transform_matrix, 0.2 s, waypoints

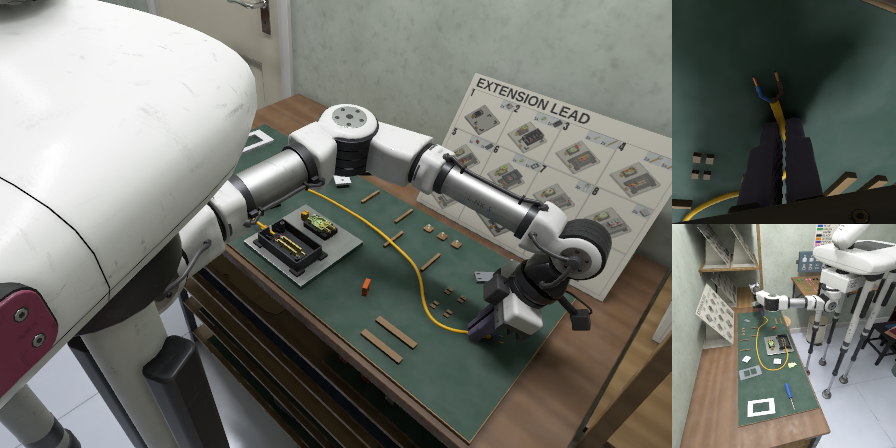R 498 -412 27, -5 39 -92, -99 -15 -1, 4. Base. Camera -12 -348 636, 71 26 -65, 37 -93 2
matrix: 0.141 -0.989 -0.048 0.498 -0.911 -0.149 0.385 -0.412 -0.388 -0.011 -0.922 0.027; gripper: 0.004
base: 0.000 0.000 0.000

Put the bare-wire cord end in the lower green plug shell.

gripper: 0.012
